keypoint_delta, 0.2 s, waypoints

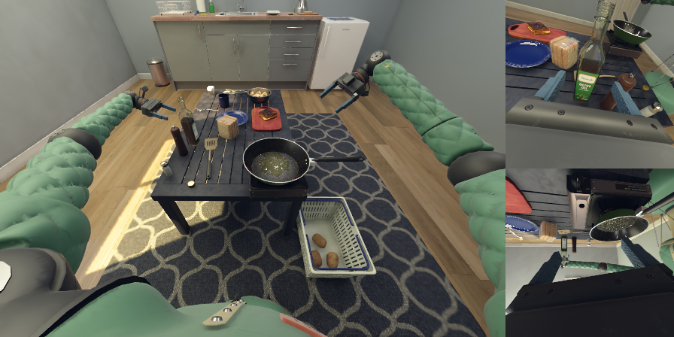R 339 338 739, -72 67 -16, 32 12 -94, 110. L -458 461 878, 94 33 -12, -13 0 -99, 86. Camera 655, 0 71 70, 100 1 0

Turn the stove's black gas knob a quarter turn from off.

R524548504495491505465460494 L500500500
